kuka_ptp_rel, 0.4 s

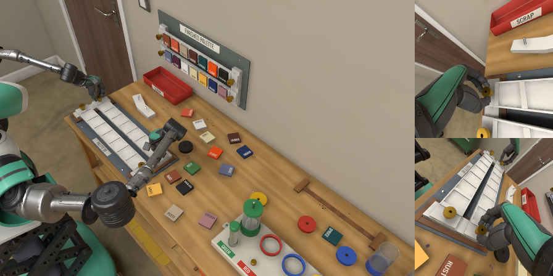R joints 127 58 -116 89 136 -68 -68, 537 -225 59, 0 -1 -100, 4 100 -1, 16, tips 14 31 124, 24 63 125, 6 60 124, -10 40 58, -21 40 52. L joints 140 55 -125 120 69 -77 94, 531 230 59, -2 0 -100, -88 -48 1, 15, tips 13 -31 124, 25 -63 125, 6 -59 123, -10 -41 57, -22 -41 52. Torso joints 163. Base. Camera 109 -972 1042, 46 51 -73, 74 -67 -1

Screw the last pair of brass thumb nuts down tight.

R: PTP_REL {A1 13.31, A2 7.09, A3 -11.76, A4 18.24, A5 -28.37, A6 18.06, A7 56.39}
R: GRIP(1.1)
R: SET_thumb({thumb_x -0.3, thumb_y -2.2, thumb_z 1.1})
R: SET_index({index_x -0.5, index_y 1.2, index_z 0.9})
R: SET_middle({middle_x -0.6, middle_y 1.0, middle_z 1.0})
L: PTP_REL {A1 -2.03, A2 11.33, A3 1.83, A4 -2.91, A5 13.06, A6 20.77, A7 -52.53}
L: GRIP(0.3)
L: SET_thumb({thumb_x 0.2, thumb_y 2.8, thumb_z 1.9})
L: SET_index({index_x -0.5, index_y -1.3, index_z 0.2})
L: SET_middle({middle_x 0.1, middle_y -1.2, middle_z 1.0})
L: SET_ring({ring_x -0.1, ring_y -2.1, ring_z -0.9})
L: SET_little({little_x -0.3, little_y -1.1, little_z -1.0})
